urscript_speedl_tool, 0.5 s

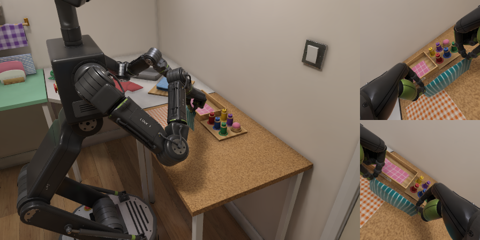R 49 600 1065, -8 99 12, 86 1 51, 0, tips 15 40 123, 17 52 123, 7 45 63, -11 43 56, -22 42 51. L -18 600 1211, 4 99 -14, -94 -1 -33, 0, tips 15 -37 124, 17 -50 124, 6 -45 63, -10 -43 56, -22 -42 51. Base. Camera 731, -1 52 85, 100 1 0

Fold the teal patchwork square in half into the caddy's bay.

speedl(in_tool([0.117, 0.044, 0.013, -0.01, 0.00, -0.02]), a=5) # right
rq_move(255) # right
set_thumb([0.000, 0.000, 0.000]) # right
set_index([0.000, 0.000, 0.000]) # right
set_middle([0.000, 0.000, 0.000]) # right
set_ring([0.000, 0.000, 0.000]) # right
set_little([0.000, 0.000, 0.000]) # right
speedl(in_tool([-0.124, -0.019, -0.022, 0.02, 0.00, -0.02]), a=5) # left
rq_move(255) # left
set_thumb([0.000, 0.000, 0.000]) # left
set_index([0.000, 0.000, 0.000]) # left
set_middle([0.000, 0.000, 0.000]) # left
set_ring([0.000, 0.000, 0.000]) # left
set_little([0.000, 0.000, 0.000]) # left
set_base([0.000, 0.000, 0.000])
